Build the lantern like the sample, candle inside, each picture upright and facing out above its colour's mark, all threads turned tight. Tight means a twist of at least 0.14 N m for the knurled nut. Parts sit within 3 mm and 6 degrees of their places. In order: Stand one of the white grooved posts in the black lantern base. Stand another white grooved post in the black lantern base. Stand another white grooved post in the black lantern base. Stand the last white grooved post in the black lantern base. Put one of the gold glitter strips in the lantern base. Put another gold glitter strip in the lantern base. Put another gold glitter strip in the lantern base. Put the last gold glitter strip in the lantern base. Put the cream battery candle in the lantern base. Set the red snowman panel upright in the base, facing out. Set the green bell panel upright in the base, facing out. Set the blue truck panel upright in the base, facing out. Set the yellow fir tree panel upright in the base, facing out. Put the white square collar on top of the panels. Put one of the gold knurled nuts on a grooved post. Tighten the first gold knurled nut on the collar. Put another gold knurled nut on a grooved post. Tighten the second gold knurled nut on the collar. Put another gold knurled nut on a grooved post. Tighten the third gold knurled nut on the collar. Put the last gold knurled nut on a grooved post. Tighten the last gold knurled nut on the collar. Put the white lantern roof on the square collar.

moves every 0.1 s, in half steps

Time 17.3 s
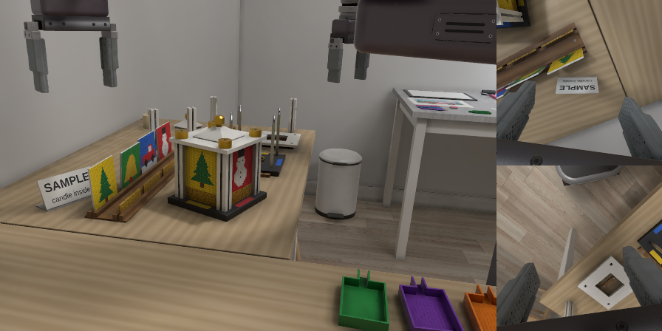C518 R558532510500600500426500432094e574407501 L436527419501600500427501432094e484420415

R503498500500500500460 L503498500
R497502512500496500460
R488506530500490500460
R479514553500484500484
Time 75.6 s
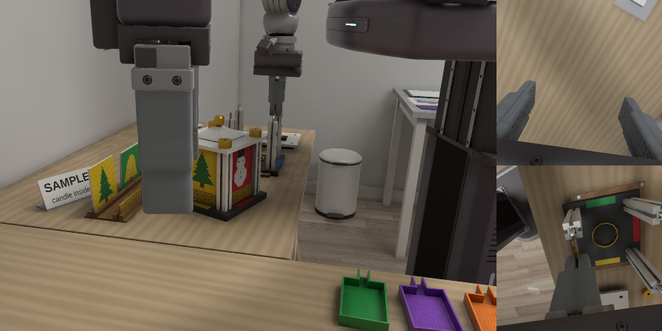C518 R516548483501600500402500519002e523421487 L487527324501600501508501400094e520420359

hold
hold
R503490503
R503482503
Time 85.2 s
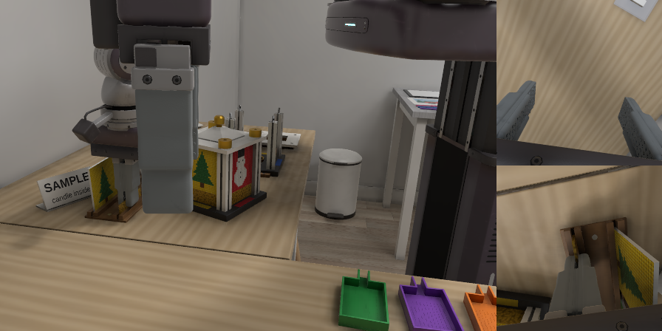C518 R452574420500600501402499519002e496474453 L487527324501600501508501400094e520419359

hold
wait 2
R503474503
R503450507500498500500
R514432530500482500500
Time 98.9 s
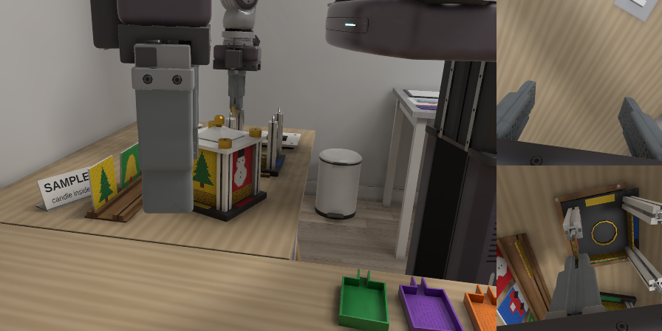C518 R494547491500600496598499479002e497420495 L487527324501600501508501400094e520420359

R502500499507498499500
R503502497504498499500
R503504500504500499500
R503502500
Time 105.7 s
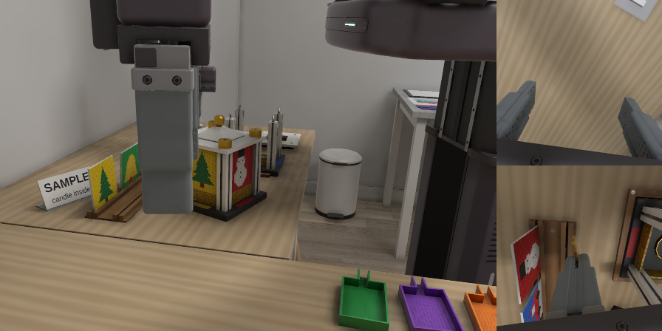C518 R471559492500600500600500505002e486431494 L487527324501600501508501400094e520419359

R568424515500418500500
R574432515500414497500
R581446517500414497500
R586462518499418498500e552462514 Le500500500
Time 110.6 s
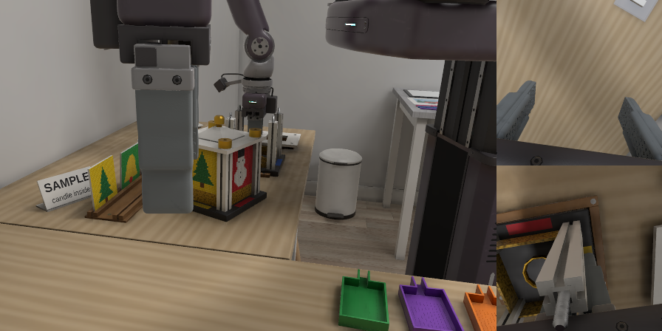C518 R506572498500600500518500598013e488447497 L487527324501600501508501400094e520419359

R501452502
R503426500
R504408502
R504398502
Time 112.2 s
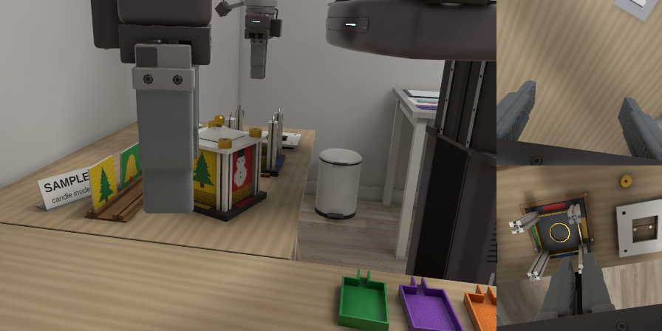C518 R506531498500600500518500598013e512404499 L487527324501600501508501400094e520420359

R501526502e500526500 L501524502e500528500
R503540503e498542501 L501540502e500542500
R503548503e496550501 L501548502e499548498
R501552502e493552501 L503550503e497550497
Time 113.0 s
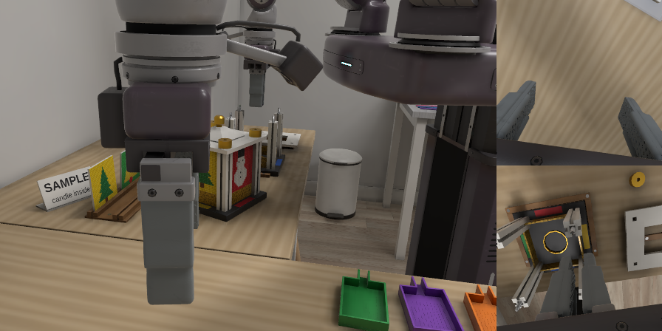C518 R506546498500600500518500598013e512419499 L487543324501600501508501400094e520435359

hold
hold
hold
R479500512499522498540
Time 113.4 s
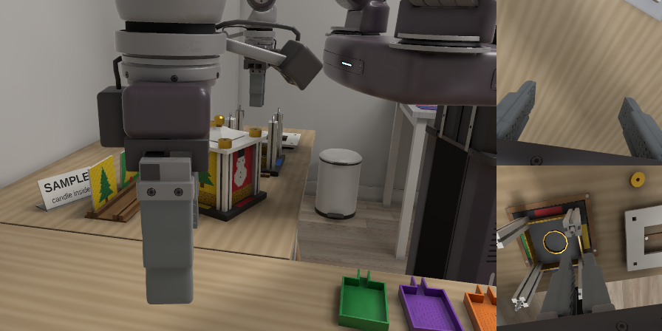C518 R505546499501600500519500598013e512419499 L487543324501600501508501400094e520435359

R454500526499544498540e493508523
R429500539497568497537 L503496503
R414500549497584497500
R403498552497590497500
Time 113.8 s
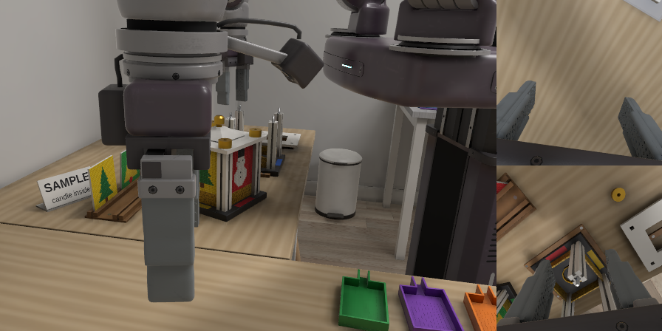C518 R489547507503600498566500575058e509422506 L487542324501600501508501400094e520435360

R402498553497592497500
R405500554496592498500
R404502556497592500500
R408504561497592500500
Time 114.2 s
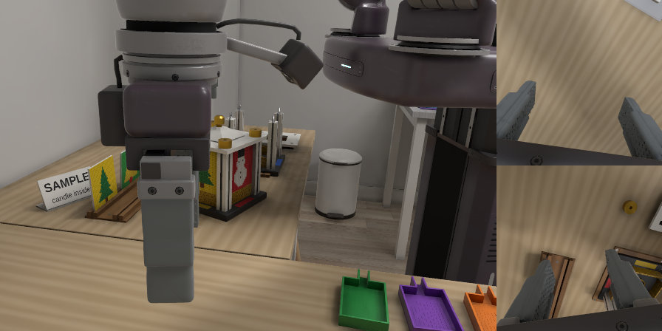C518 R468547518502600493598499518058e502427514 L487542324501600501508501400094e520435360

R410508567496594501500
R418514574497596503500
R426520580497594503500
R431524586495594504500
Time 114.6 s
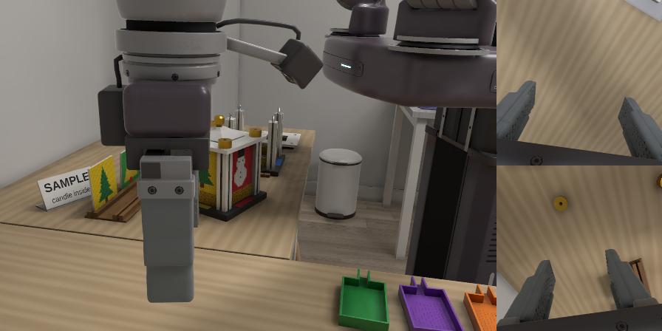C518 R451550534496599491587499451058e496437523 L487542324501600501508501400094e520435360

R433526589497594505500
R436526590499592506500
R437528591499590506500
R439526590499590506500
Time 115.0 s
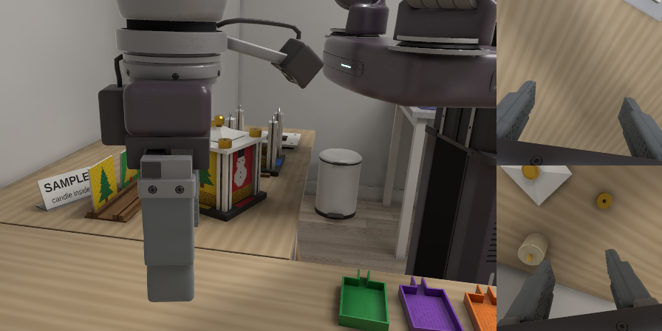C518 R438556553488599494538499407058e491450533 L487542324501600501508501400094e520435360

R444526586499586506500
R457520565502566506500
R473512543503542503500
R486504521503520503500
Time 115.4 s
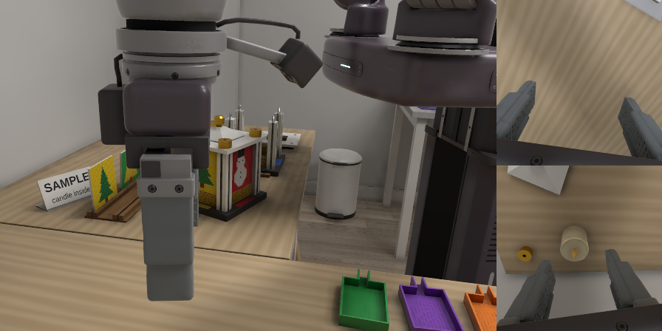C518 R430560565485599500496499400058e489462538 L487542324501600501508501400094e521435360

hold
hold
hold
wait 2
R502498499
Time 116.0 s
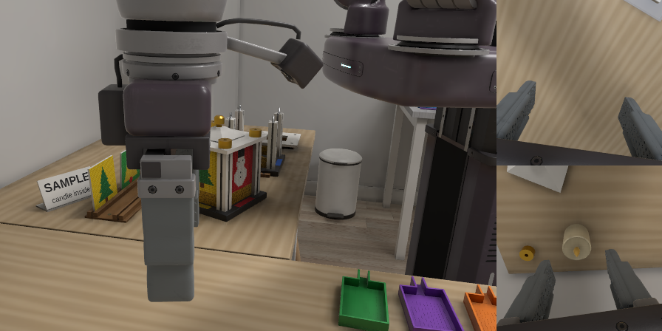C518 R429560565484599501496500400058e489463539 L487542324501600501508501400094e520435360

hold
hold
hold
R504516502
R504534505
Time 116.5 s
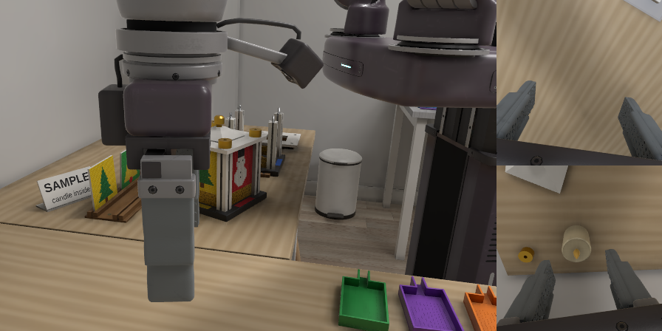C518 R430562565484599501496500400058e489463539 L487542324501600501508501400094e520435360

R503548503500502503500
R501548502
R503538500
R503524500
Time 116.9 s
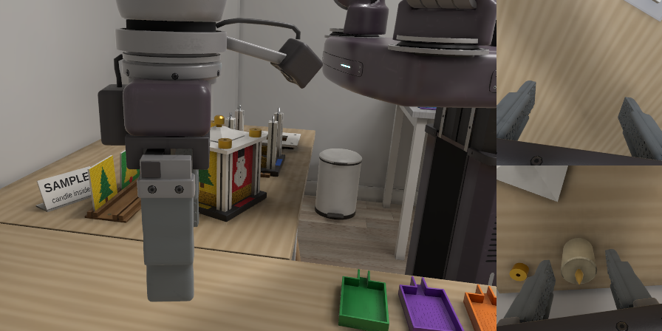C518 R430571566483599501495500400058e488471540 L487542324501600501508501400094e520435360

R503510500
hold
hold
hold
R500498500500500500460
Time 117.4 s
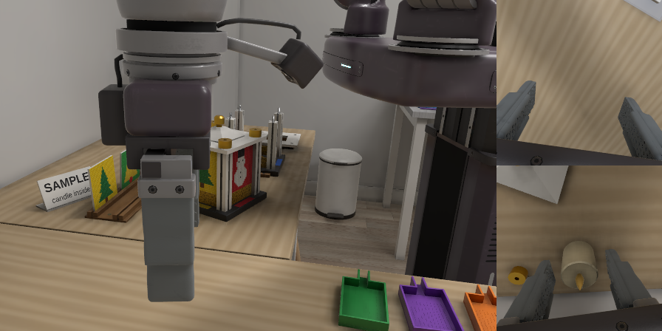C518 R430572566483599501495500400058e488472540 L487542324501600501508501400094e521435360

R500498500500500500460
R503498500500500500460
R503498500500500500490
R503498500500500500490
R502498499500500500490
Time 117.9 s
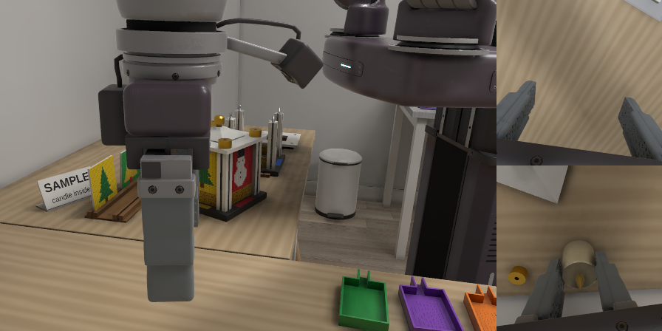C518 R430573565483599501495500400037e488472540 L487542324501600501508501400094e520435360

hold
hold
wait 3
R505476496500496500500
R508452488500492500500
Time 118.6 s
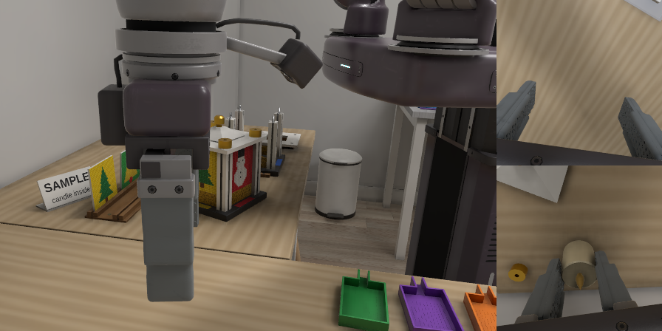C518 R430570565483599501497500400037e488471539 L487542324501600501508501400094e521435360

R524442460500476500500
R543444432500460500500
R552446417499450498500
R552450412499446498500
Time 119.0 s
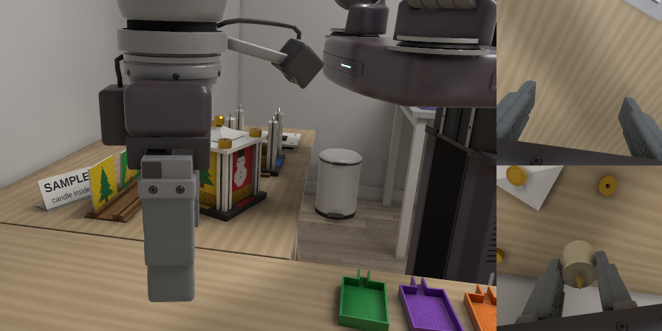C518 R438558551483599496525501403037e491453534 L487542324501600501508501400094e521435360

R554454411499446498500
R554456411499446498500
R555456412499446498500
R555456412499446498500
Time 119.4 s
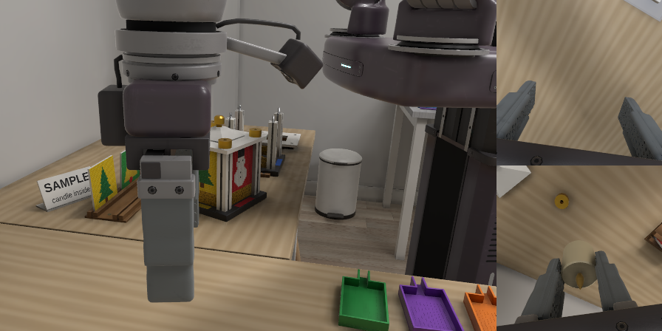C518 R449549533486599491560501420037e496438525 L487542324501600501508501400094e520435360

R558458412499444498500
R561462413499444498500
R566470413497444497500
R569480414497444497500e523464456
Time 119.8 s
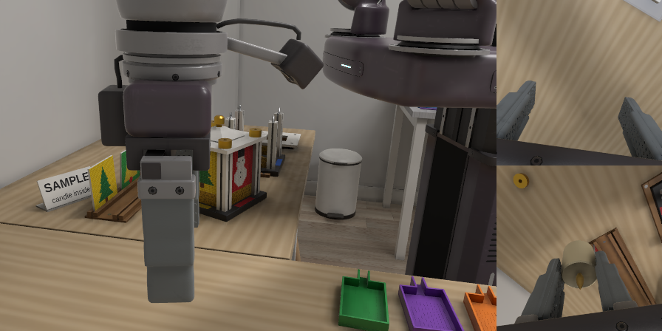C518 R461542514491599486587501450037e503428516 L487542324501600501508501400094e520435360

R575488417499446498500e522470457
R581494422499446498500e524474460
R590498430499444498500e527480463
R592500439499444498500
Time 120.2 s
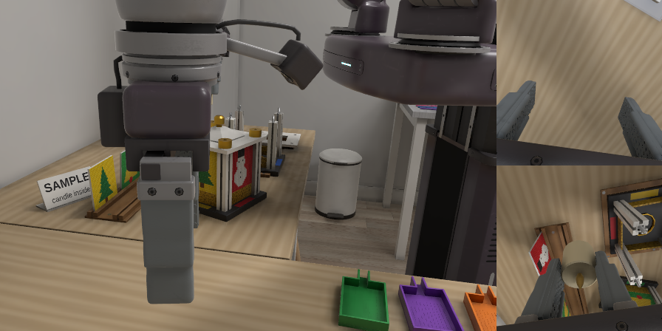C518 R478541499498599484599500487037e508421507 L487543324501600501508501400094e520435359

R598500447499446498500
R603502453499444498500
R604512460499440498500
R596528466499438498500
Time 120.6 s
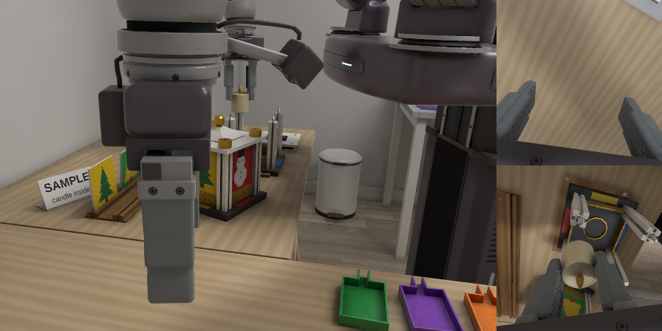C518 R499543489505599485596500528037e516419500 L487542324501600501508501400094e520435359

R565556479499444498500
R529578492500454500500
R510570500500470500500e489568493 Le502500499
R504546502498486501500e504548499 Le502500499
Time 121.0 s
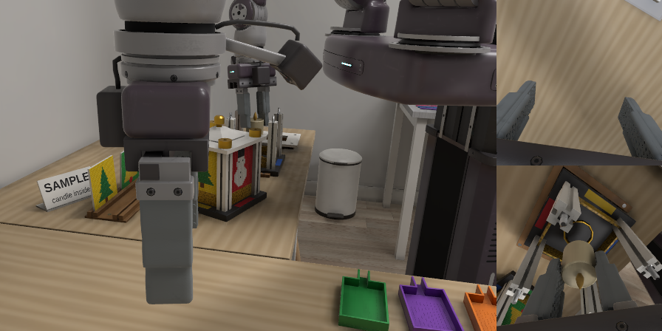C518 R505556487510599487584499554037e514431496 L487543324501600501508501400094e520435359

R503520503e504524502
R503506503e500508500
Re499502498
hold
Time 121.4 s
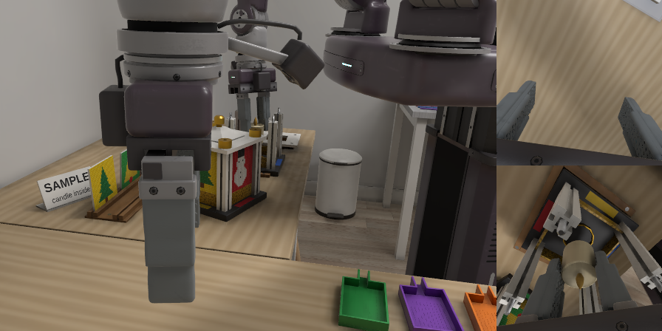C518 R505559487509599487584500555037e515434497 L487542324501600501508501400094e520435359

hold
hold
R503498503
hold
hold
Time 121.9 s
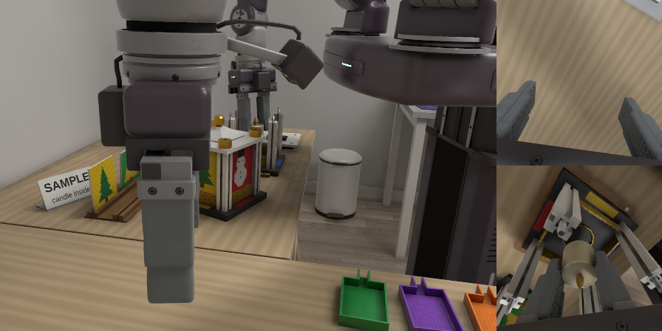C518 R505559487509599487584500555037e515434497 L487542324501600501508501400094e520435359

hold
R503514503
R503528503e503530500 Le500498500
R501536502e506538498 Le500500497
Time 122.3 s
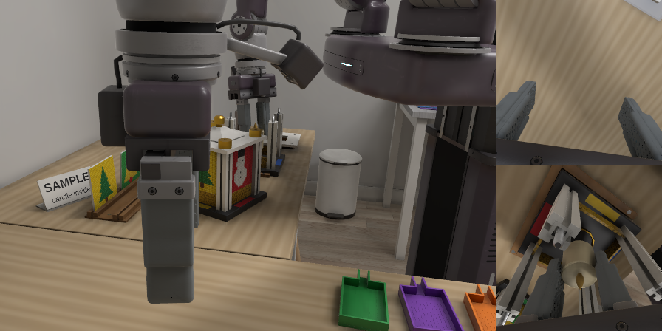C518 R505563487509599487584499555037e515437497 L487542324501600501508501400094e520435359

R501536502501500502500e506538498 Le499502498
R503528503e499528498
R501518502e500518500 Le500500500
R501512502500500500500e499514498
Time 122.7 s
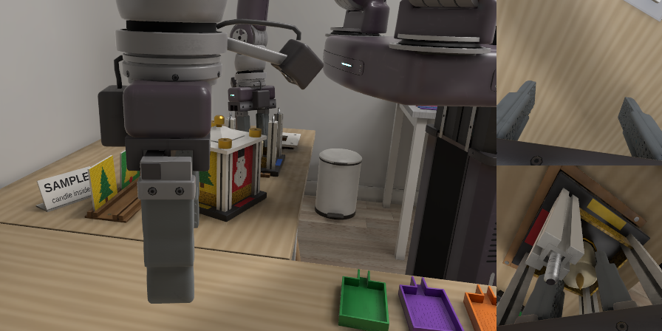C518 R505568487509599487584499555037e515443497 L487542324501600501508501400094e520435359

R501512502e503514500 Le499502498
hold
hold
hold
hold
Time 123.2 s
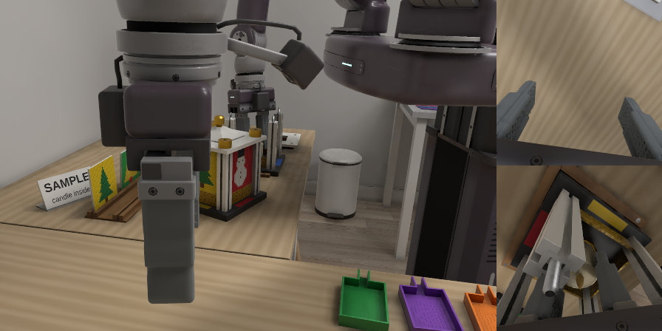C518 R505569487509599487584499555037e515444497 L487543324501600501508501400094e520435359

R501504502500500500514
hold
hold
hold
